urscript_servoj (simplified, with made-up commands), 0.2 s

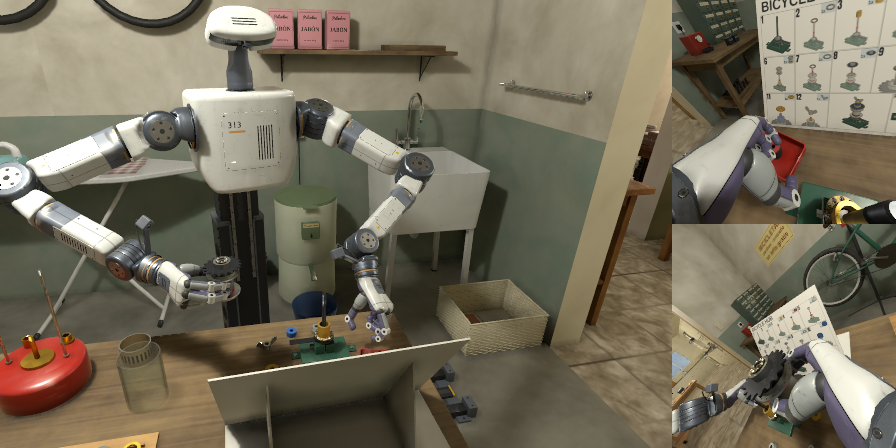R joints 7 74 -45 121 -112 -10 -108, 451 -178 998, 16 96 -22, 99 -17 -4, 32, tips 14 20 124, 23 66 125, 5 67 125, -10 43 56, -22 42 51. L joints 60 41 -95 100 16 -50 114, 571 103 838, 12 -42 -90, -96 -28 0, 32, tips 16 -13 112, 16 -77 108, 7 -44 74, -10 -40 66, -21 -39 59. Torso joints 759. Base. Camera 1230 -329 1470, -81 44 -40, 47 88 1
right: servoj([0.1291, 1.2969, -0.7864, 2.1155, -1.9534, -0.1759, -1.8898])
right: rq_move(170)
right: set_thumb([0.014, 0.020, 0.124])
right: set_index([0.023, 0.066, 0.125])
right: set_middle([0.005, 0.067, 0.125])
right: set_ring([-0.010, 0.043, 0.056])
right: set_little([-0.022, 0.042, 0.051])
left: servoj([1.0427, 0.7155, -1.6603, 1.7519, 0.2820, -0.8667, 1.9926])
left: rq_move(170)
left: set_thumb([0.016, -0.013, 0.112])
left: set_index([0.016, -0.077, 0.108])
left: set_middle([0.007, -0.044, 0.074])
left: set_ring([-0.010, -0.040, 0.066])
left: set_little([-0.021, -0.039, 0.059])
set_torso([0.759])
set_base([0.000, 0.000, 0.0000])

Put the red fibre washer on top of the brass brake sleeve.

right: servoj([0.1258, 1.2994, -0.7808, 2.1196, -1.9474, -0.1740, -1.8942])
right: rq_move(210)
right: set_thumb([0.019, 0.055, 0.112])
right: set_index([0.022, 0.051, 0.120])
right: set_middle([0.005, 0.046, 0.115])
right: set_ring([-0.010, 0.043, 0.055])
right: set_little([-0.021, 0.041, 0.051])
left: servoj([1.0408, 0.6826, -1.6566, 1.5871, 0.3089, -0.7860, 1.9815])
left: rq_move(181)
left: set_thumb([0.016, -0.017, 0.107])
left: set_index([0.016, -0.074, 0.108])
set_base([0.000, 0.000, -0.0005])
